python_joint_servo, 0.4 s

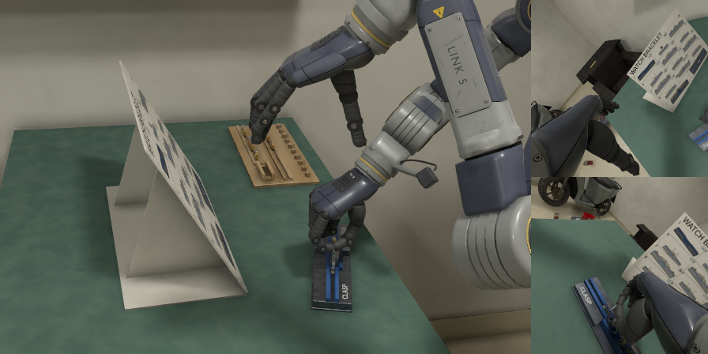R joints 8 38 -81 97 7 -71 47, 410 118 53, 10 5 -99, 82 56 11, 0, tips 18 39 106, 19 50 108, 7 44 66, -10 42 59, -21 41 53. L joints 60 71 -35 111 62 -115 23, 437 322 341, 0 0 -100, -100 0 0, 96, tips 15 12 123, 21 -106 124, 4 -106 125, -13 -107 122, -28 -104 102. Torso joints 589. Base. Camera 370 1132 676, 13 -89 -44, -99 -16 3
right.servo_j([0.144, 0.667, -1.408, 1.701, 0.120, -1.245, 0.814])
right.gripper.move(0.000)
right.move_thumb(0.018, 0.039, 0.106)
right.move_index(0.019, 0.050, 0.108)
right.move_middle(0.007, 0.044, 0.066)
right.move_ring(-0.010, 0.042, 0.059)
right.move_little(-0.021, 0.041, 0.053)
left.servo_j([1.044, 1.243, -0.611, 1.944, 1.091, -2.003, 0.402])
left.gripper.move(0.096)
left.move_thumb(0.015, 0.012, 0.123)
left.move_index(0.021, -0.106, 0.124)
left.move_middle(0.004, -0.106, 0.125)
left.move_ring(-0.013, -0.107, 0.122)
left.move_little(-0.028, -0.104, 0.102)
torso.move(0.589)
base.move(0.000, 0.000, 0.000)

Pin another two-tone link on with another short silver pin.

right.servo_j([0.154, 0.665, -1.429, 1.687, 0.114, -1.223, 0.825])
right.move_thumb(0.018, 0.042, 0.104)
right.move_index(0.020, 0.047, 0.106)
right.move_ring(-0.010, 0.042, 0.058)
right.move_little(-0.022, 0.041, 0.053)
left.servo_j([1.044, 1.243, -0.612, 1.943, 1.090, -2.002, 0.401])
